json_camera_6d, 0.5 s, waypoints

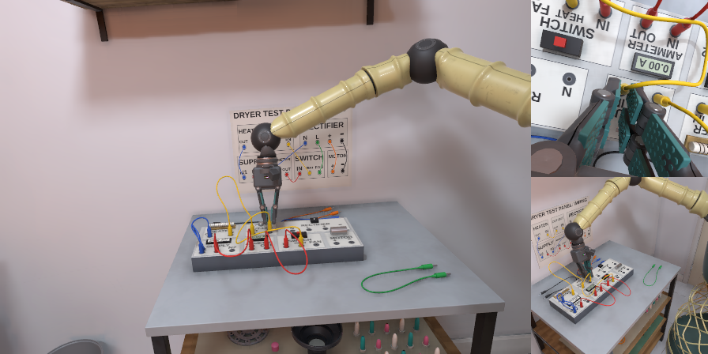R 12 117 998, 5 100 2, -100 5 5, 10. Camera 499, -6 -95 -30
{"arm": {"position": [0.012, 0.117, 0.998], "rotation": [-0.045, 0.027, -0.999, -0.998, 0.045, 0.046], "gripper": 0.010}}

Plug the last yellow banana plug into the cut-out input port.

{"arm": {"position": [0.012, 0.111, 0.999], "rotation": [-0.029, 0.341, -0.940, -0.998, 0.050, 0.049], "gripper": 0.000}}
